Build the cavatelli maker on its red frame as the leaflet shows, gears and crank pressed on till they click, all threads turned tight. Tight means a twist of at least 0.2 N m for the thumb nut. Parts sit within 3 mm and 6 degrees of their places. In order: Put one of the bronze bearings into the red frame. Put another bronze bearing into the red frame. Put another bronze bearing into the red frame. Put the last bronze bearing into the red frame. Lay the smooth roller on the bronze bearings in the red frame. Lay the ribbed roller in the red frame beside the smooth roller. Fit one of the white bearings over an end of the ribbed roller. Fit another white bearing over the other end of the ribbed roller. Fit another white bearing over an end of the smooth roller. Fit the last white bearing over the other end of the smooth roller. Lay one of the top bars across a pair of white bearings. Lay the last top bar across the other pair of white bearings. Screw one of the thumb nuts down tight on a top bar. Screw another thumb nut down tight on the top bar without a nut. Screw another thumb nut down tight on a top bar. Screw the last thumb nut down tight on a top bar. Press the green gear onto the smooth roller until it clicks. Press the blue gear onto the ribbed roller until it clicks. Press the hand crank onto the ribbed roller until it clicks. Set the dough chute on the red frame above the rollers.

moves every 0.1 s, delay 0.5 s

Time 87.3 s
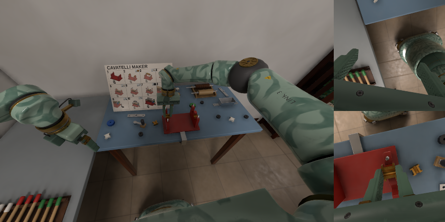C548 R503618348500596473401496486024e557539320 L423599299500600500594500467110e373520252

R500504500
R499503501
R499503501
R499503502
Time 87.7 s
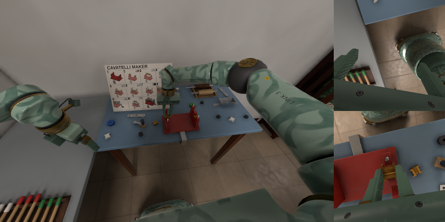C548 R503618348500596472401496486024e557539321 L423599299500600500594500467110e373520252

R499500502502500499500
R500501501504500498500
R500502501505500498500
R500503500505500499500
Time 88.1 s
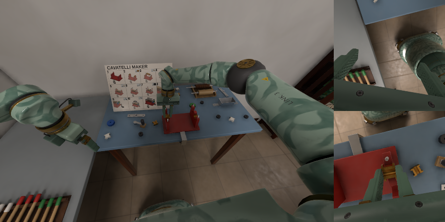C548 R503619348500596473401497487024e556540321 L423599299500600501594500467110e373520252

R501504500504500499500
R501505500
R500505500
R500505500
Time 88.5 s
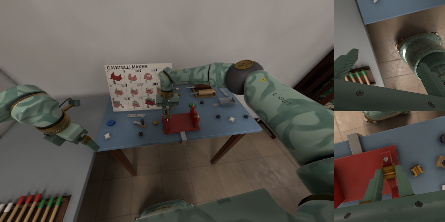C548 R503620348502597475401499487024e556540321 L423599299500600501594500467110e373520252

R501505500
R501506500
R500506500
R500505500
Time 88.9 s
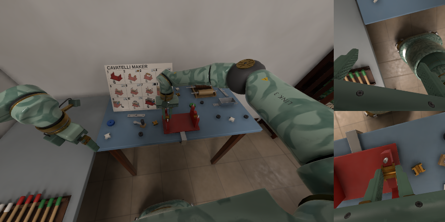C548 R503622348504598480401501487024e556540321 L423599299500600500594500467110e373520252

R500504500
hold
hold
hold
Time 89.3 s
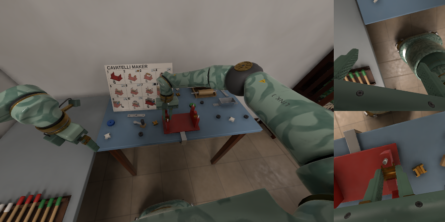C548 R503624348504598480401501487024e556542320 L423599299500600500594500467110e373520252

R500500500
hold
hold
hold
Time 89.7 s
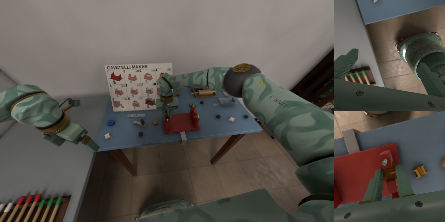C548 R503625348504598479401501487024e556543320 L423599299500600501594500467110e373520252

R500499500
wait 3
R500500500500500500510
R500500500500500500508
hold
hold
R500497499
R500485502500502500500
R497473506501506500500
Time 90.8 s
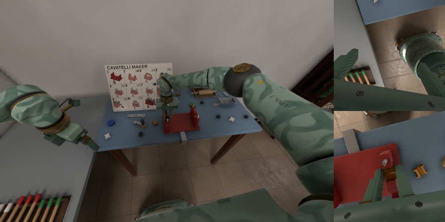C548 R503625348504598480401501487025e556543320 L423599299500600501594500467110e373520252

R489471507503519500503
R480477507505532500506
R473491507506539500500
R470507507507541499500
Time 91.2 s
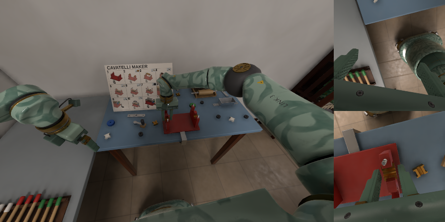C548 R503625348504598480401501487032e556542320 L423599299500600500594500467110e373520252

R471520506506542497500
R477525505506542497500
R484528504505538497500
R490528503504533497503
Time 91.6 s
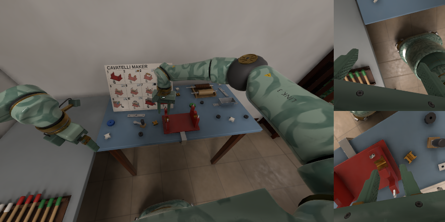C548 R497614352498599485402501520038e556537321 L423599299500600500594500467110e373520252

R495527501503523497500
R498523500502512498500
R501514500
hold
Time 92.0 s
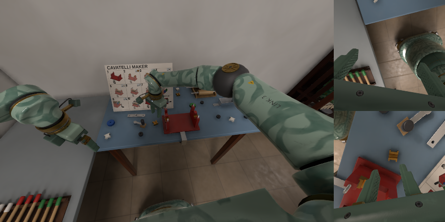C548 R486622354497600496431501572038e547542319 L423599299500600500594500467110e373520252

hold
R500499500
R500502500
R500513500
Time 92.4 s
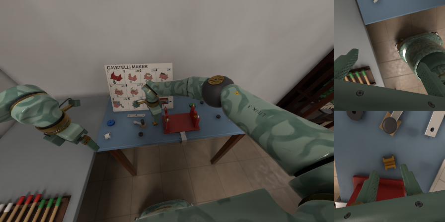C548 R484633355501600500454500589041e540549317 L423599299500600500594500467110e373520252

R500525500500501500500
R500525500
R500518500
R501510500
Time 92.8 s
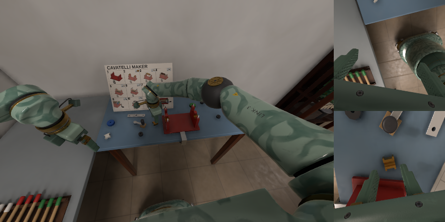C548 R484634355500600501454500589041e540550317 L423599299500600500594500467110e373520252

R500504499500500500460
R500501500
hold
hold
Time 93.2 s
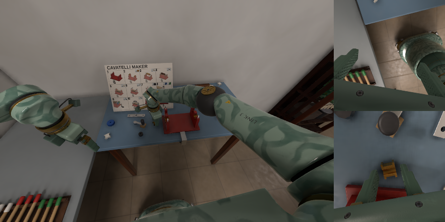C548 R484642355500600500455500589041e536556314 L423599299500600500594500467110e373520252

R501497500500499500500
R501484499500497500500
R501467499500493500500
R502450500500480500500
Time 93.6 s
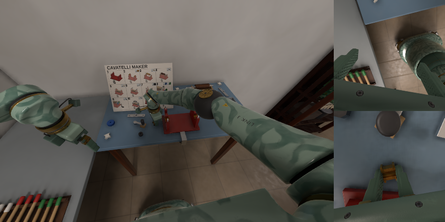C548 R484644355500600500455500589024e535559313 L423599299500600501594500467110e373520252

R505440501500466500500
R511436501500459500500
R517439502500457500500
R527448505500457499500
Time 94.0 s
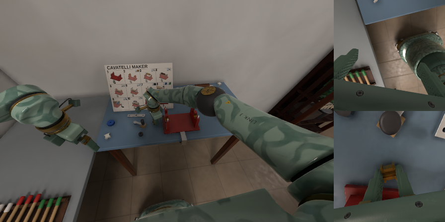C548 R484640355501600500452500588024e536557314 L423599299500600500594500467110e373520252

R535463508500457499500
R531497507500461499500
R521527505500467499500
R510536502500479499500
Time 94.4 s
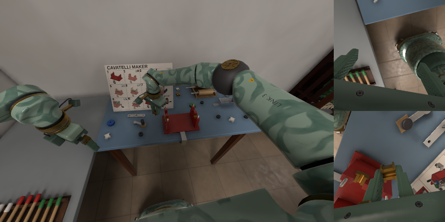C548 R488616356500600501417499555024e546540319 L423599299500600500594500467110e373520252

R504529501500491500500
R501515500
R500504499
hold
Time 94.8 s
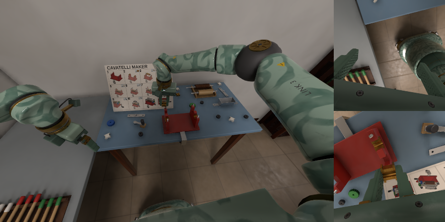C548 R500608359500600500400500500024e557529320 L423599299500600501594500467110e372520252

hold
hold
hold
hold
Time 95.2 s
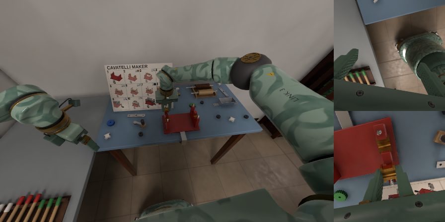C548 R502618359500600500401500486024e558536321 L423599299500600500594500467110e373520252

hold
R500498499
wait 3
R501501500499500500500
R501503500497500501500
R501504501495500502500
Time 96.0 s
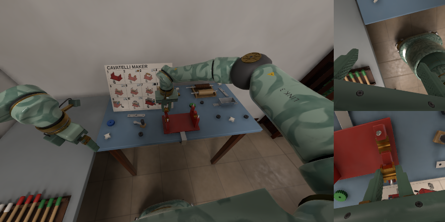C548 R501617359500600500401500486024e558536321 L423599299500600500594500467110e373520252

R501504501495500502500
R501505500497500501500
R501504500499500500500
R500503500
R499502501
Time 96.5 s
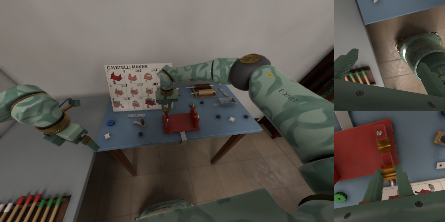C548 R502618359499600497401499486024e558537321 L423599299500600500594500467110e373520252

R498501502
R498501502
R499501502502500499500
R499502502504500498500
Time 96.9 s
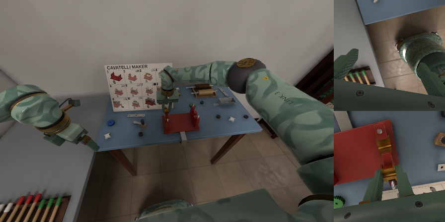C548 R502620359498600493401497486024e557539321 L423599299500600500594500467110e373520252

R500503501504500499500
R500504501503500500500
R500506501502500500500
R500506501
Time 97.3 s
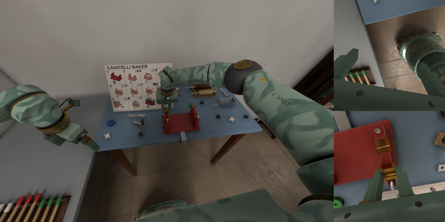C548 R501621360498600492401497487024e555540321 L423599299500600501594500467110e373520252

R500505501
R501505501501500499500
R501505500
R500505500502500500500
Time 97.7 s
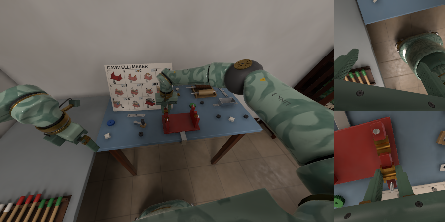C548 R501623359500600497401500487024e555540321 L423599299500600500594500467110e373520252

R500505500
R501504500
R501502500500500499500
hold
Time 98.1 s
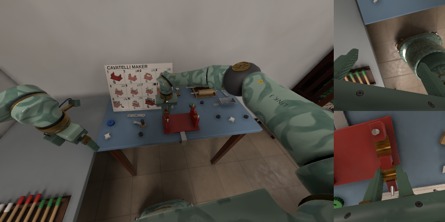C548 R501625359501600497401501487024e555542320 L423599299500600500594500467110e373520252

R500500500
hold
R500500500500500500510
R500500500500500500508
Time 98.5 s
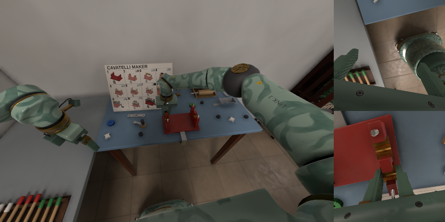C548 R502627359501600499401501487024e555543320 L423599299500600500594500467110e373520252

hold
hold
R500495499
R500482499
R500468500
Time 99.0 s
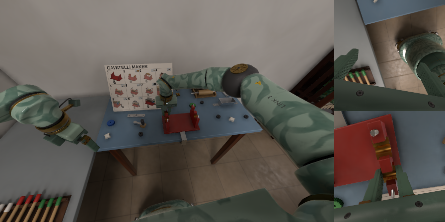C548 R502627360502600499401502487034e554543320 L423599299500600501594500467110e373520252

R500459499
R500458499
R500465499
R500475499
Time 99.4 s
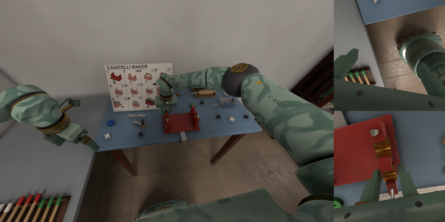C548 R501626359502600499401502487032e554542320 L423599299500600500594500467110e373520252

R500488499
hold
hold
hold
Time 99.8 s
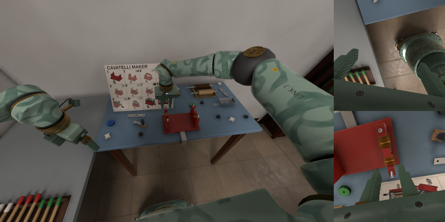C548 R501610360502600499401502487032e557532321 L423599299500600500594500467110e373520252

hold
B501497503
B502488509
B504477517
B507467525
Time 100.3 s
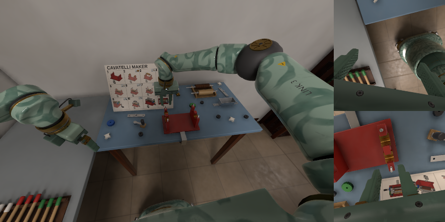C548 R501605359502600499401502487032e558528320 L423599299500600500594500467110e373520252

B510458533
B512450539
B513444544
B514439548
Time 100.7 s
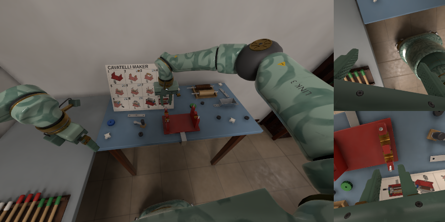C548 R502605359502600499401502487032e558529320 L424599299500600501594500467110e373520253

B515434551
B516433551
B516434551
B516437550
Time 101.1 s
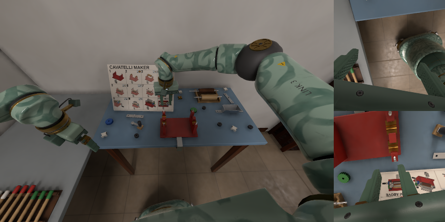C548 R502605359502600499401502487032e557529318 L423599299500600501594500467110e371520253

B515439548
B513444544
B511452537
B509460530
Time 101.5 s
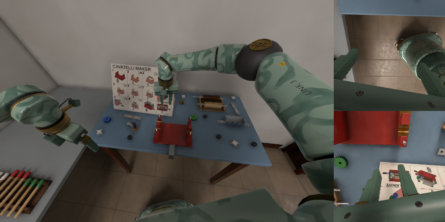C548 R501605359502600499401502487032e556529318 L423599299500600501594500467110e370520253

B506469524
B504480516
B502491507
hold
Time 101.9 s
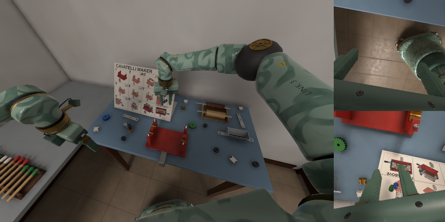C548 R501606359502600499401502487032e556529318 L423599299500600500594500467110e370520253

hold
hold
hold
hold
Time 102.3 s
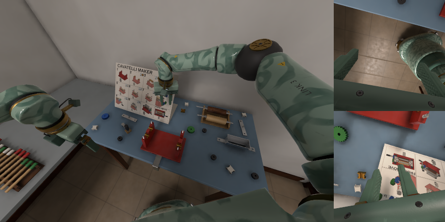C548 R501605359502600499401502487032e557529320 L423599299500600500594500467110e372520252

hold
R503502485498507500500
R508506472495516500500
R519510474492526501500
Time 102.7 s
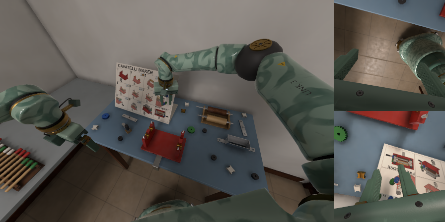C548 R501605359502600499401502487032e558529320 L423599299500600500594500467110e373520252

R529514484490534502504
R534516497489538503500
R534515506489538504504
R531514511490536506500
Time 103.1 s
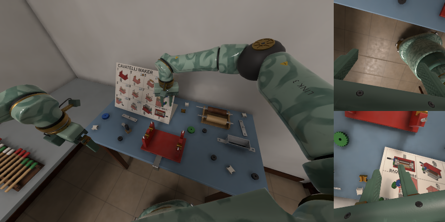C548 R502606355502600497400502494032e559528320 L423599299500600500594500467110e373520252

R528513514492534507500
R525512517494533507500
R524512521494534508500
R523513524495534509500
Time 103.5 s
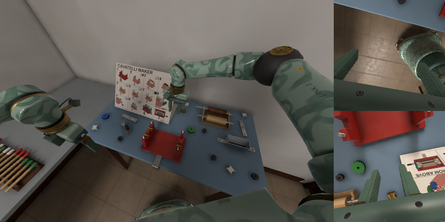C548 R514612351494599484409501542038e572532320 L423599299500600500594500467110e372520252

R523514526497534509503
R521514528498534509500
R519513529499534510500
R515514530500531509500
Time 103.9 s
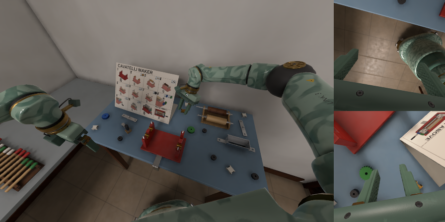C548 R525618357475595481441501581037e584540317 L423599299500600501594500467110e373520252

R511516528501526508500
R503518521502516505500
R497518514502508502500
R495511507
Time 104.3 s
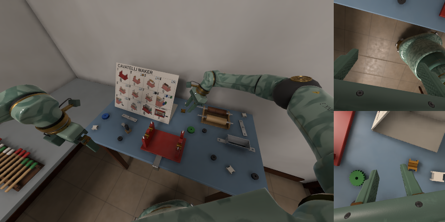C548 R534624368456590494488501599040e593548313 L423599299500600501594500467110e373520252

hold
hold
R500499499500500500500
R498502500
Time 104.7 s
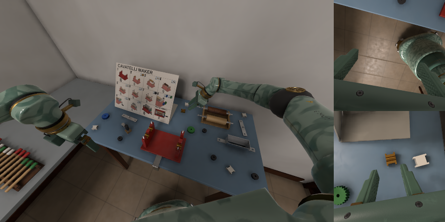C548 R538631378448585510520501598040e594556311 L423599299500600500594500467110e372520252

R489513500
R481524500500499500500
R482523500
R489516501
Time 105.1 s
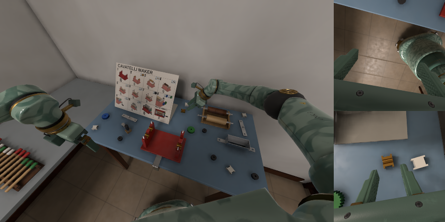C548 R537633380448585511521500598040e591558312 L423599299500600501594500467110e372520252

R495508501
R498503500501500500460
hold
R500500500
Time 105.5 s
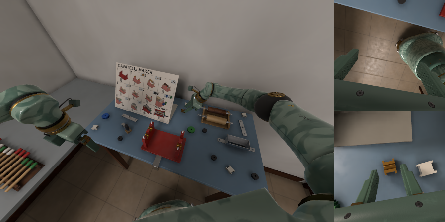C548 R532640380448585510520501598040e586562312 L423599299500600500594500467110e373520252

hold
R500497499
R500484497500498500500
R499469494500495500500
